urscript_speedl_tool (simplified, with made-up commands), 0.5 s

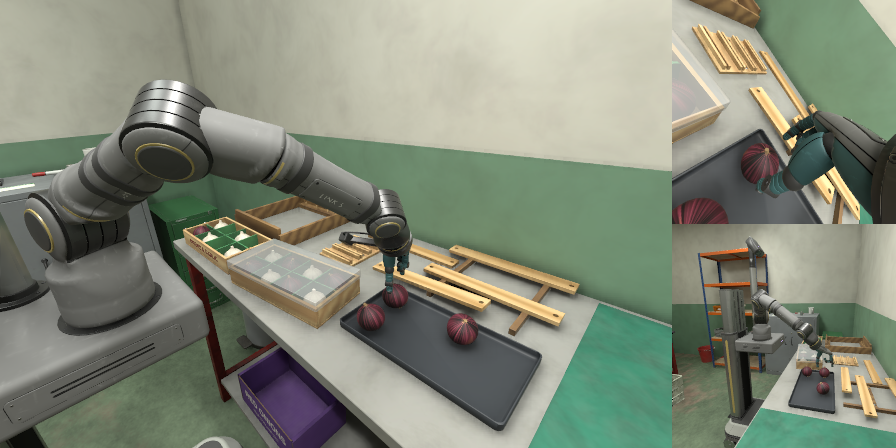R 113 371 577, 1 100 1, 51 -1 86, 42, tips 12 2 105, 12 77 106, 5 37 62. Base. Camera 1204, -2 38 92, 100 4 0

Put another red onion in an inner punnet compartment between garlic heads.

speedl(in_tool([0.003, 0.000, 0.055, 0.01, -0.01, 0.00]), a=5)
rq_move(121)
set_thumb([0.000, 0.000, 0.000])
set_index([0.000, 0.000, 0.000])
set_middle([0.000, 0.000, 0.000])
set_base([0.000, 0.000, 0.000])
